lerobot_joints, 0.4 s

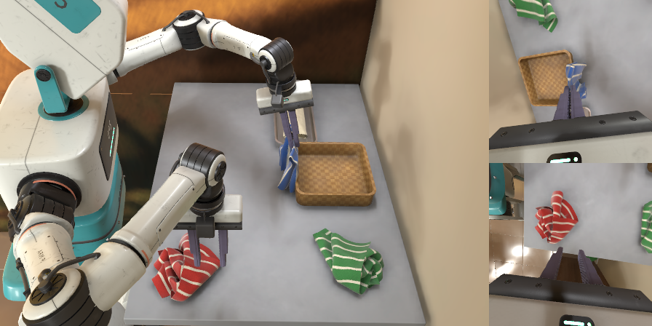R joints 140 59 -120 123 -63 90 -27, 348 -259 142, 0 0 -100, 99 -11 0, 39. L joints 104 19 -89 74 -89 91 -41, 581 85 138, 22 -2 -97, -97 11 -22, 3. Torso joints 302. Base. Camera 357 -829 938, 8 72 -68, 99 -10 0
{"right_j1.pos": 139.7, "right_j2.pos": 59.4, "right_j3.pos": -119.8, "right_j4.pos": 122.6, "right_j5.pos": -62.5, "right_j6.pos": 90.3, "right_j7.pos": -27.2, "right_grip.pos": 31, "left_j1.pos": 104.1, "left_j2.pos": 18.9, "left_j3.pos": -89.0, "left_j4.pos": 73.5, "left_j5.pos": -88.6, "left_j6.pos": 90.8, "left_j7.pos": -41.5, "left_grip.pos": 3, "t1.pos": 301.6, "forward.pos": 0.0, "left.pos": 0.0, "turn_left.pos": 0.0}

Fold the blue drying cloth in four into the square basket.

{"right_j1.pos": 139.7, "right_j2.pos": 59.4, "right_j3.pos": -119.8, "right_j4.pos": 122.6, "right_j5.pos": -62.5, "right_j6.pos": 90.3, "right_j7.pos": -27.2, "right_grip.pos": 31, "left_j1.pos": 102.0, "left_j2.pos": 16.0, "left_j3.pos": -90.1, "left_j4.pos": 66.9, "left_j5.pos": -91.7, "left_j6.pos": 86.8, "left_j7.pos": -45.1, "left_grip.pos": 2, "t1.pos": 301.6, "forward.pos": -0.1, "left.pos": 0.0, "turn_left.pos": 0.0}
